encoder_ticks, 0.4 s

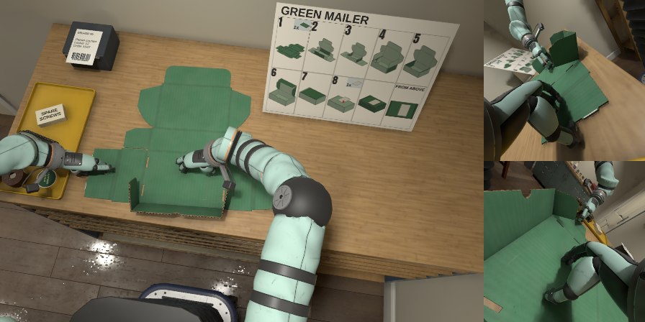R joints 102 33 -127 76 -7 34 76, 511 -43 14, 0 1 -100, 0 100 1, 60, tips 13 2 104, 18 73 106, 3 75 105. L joints 54 68 -68 94 131 -46 -51, 470 221 4, 3 -12 -99, -24 96 -13, 27, tips 13 -12 91, 13 -66 92, 5 -37 62. Torso joints 260. Base. Camera 214 -200 950, 34 5 -94, 14 -99 0
3204,2427,603,2912,1965,2432,2918,60,13,2,104,18,73,106,3,75,105,2662,2821,1273,3117,3538,1529,1463,27,13,-12,91,13,-66,92,5,-37,62,260,0,0,2048

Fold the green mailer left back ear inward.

3185,2420,605,2897,1962,2433,2909,57,13,5,104,18,75,106,3,74,105,2656,2828,1295,3128,3561,1532,1456,12,15,-17,88,13,-66,92,5,-37,62,259,0,0,2048
